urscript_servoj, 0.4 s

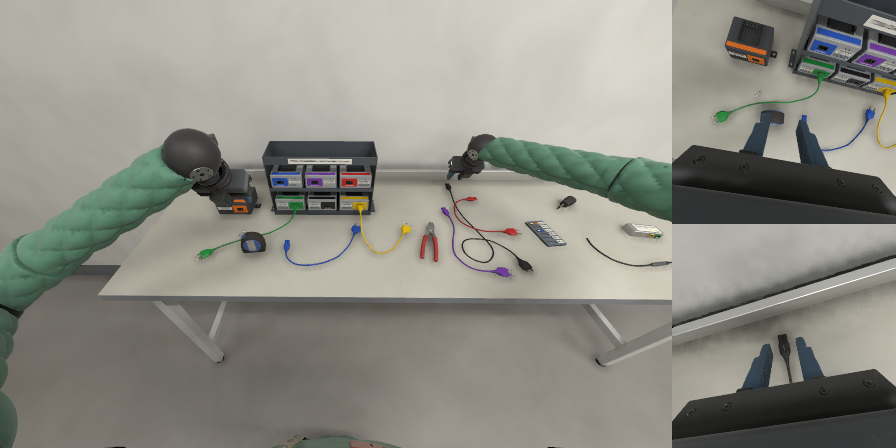R joints 85 53 -98 78 70 -50 38, 999 -486 64, 52 -3 -85, -7 -100 0, 33. L joints 49 54 -40 137 53 -103 61, 640 248 226, 52 0 -85, 0 -100 0, 36. Torso joints 643. Base. Head 0 43. Camera 146 -1 607, 72 0 -69, 0 -100 0
servoj([1.4833, 0.9245, -1.7096, 1.3603, 1.2213, -0.8806, 0.6646]) # right
rq_move(178) # right
servoj([0.8531, 0.9338, -0.7041, 2.3931, 0.9173, -1.8044, 1.0614]) # left
rq_move(171) # left
set_torso([0.643])
set_base([0.000, 0.000, 0.0000])
set_head([0.0009, 0.7510])

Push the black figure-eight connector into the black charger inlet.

servoj([1.4791, 0.9221, -1.7096, 1.3613, 1.2160, -0.8785, 0.6708]) # right
set_base([0.000, 0.000, -0.0001])
set_head([0.0028, 0.7503])
